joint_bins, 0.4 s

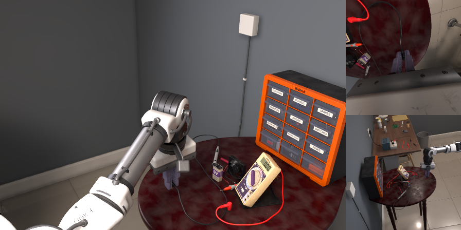R joints -2 60 -64 87 60 -101 -57, 666 409 812, -2 17 -99, -72 -68 -10, 9. Torso joints 612. Camera 813 -228 1320, -20 87 -44, 97 22 1

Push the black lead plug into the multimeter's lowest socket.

131 139 110 134 104 137 97 0 128
